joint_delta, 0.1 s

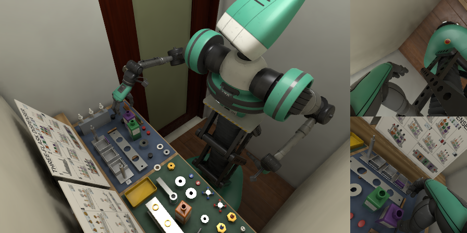R joints -27 48 34 129 52 -73 11, 370 -401 1026, 1 0 -100, 100 -1 1, 65, tips 15 7 125, 24 87 125, 6 86 125, -10 40 66, -21 39 59. L joints -57 16 9 135 -149 103 -89, 26 209 834, -37 -74 -56, 25 -66 71, 96, tips 15 12 123, 21 -106 124, 4 -106 125, -13 -107 122, -28 -104 102. Torso joints 368. Base. Camera 716 332 1846, -45 -47 -76, -72 70 0

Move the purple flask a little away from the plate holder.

R478479504503492511485499t500500500i500500500m500500500r500500500l501500500 L501500500500500501501500 B500500500
